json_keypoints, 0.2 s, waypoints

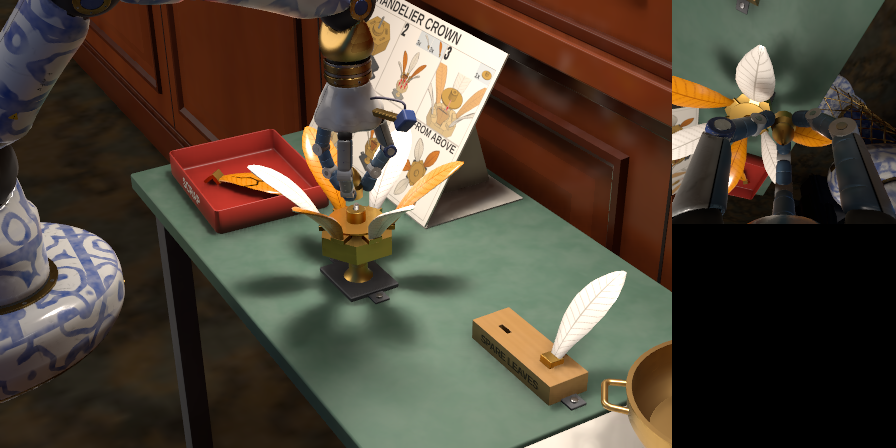R 514 -143 1010, 0 -1 -100, -100 9 0, 23, tips 0 -20 145, 17 9 145, -17 9 145. Base. Camera -54 -1323 1694, 36 79 -49, 90 -44 -4
{"arm": {"points": [513.7, -142.3, 1129.8, 535.0, -145.1, 1009.8, 492.1, -141.0, 1009.8], "thumb": [0.0, -20.1, 145.3], "index": [16.5, 9.5, 144.9], "middle": [-17.0, 9.5, 145.0]}, "base": [0.0, 0.0, 0.000]}

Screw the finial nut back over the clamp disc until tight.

{"arm": {"points": [537.6, -97.0, 1116.7, 551.0, -96.3, 996.6, 522.6, -97.2, 996.8], "thumb": [0.0, -9.2, 140.3], "index": [2.0, 1.6, 137.4], "middle": [-1.7, 1.5, 137.0]}, "base": [0.2, 0.0, 0.000]}
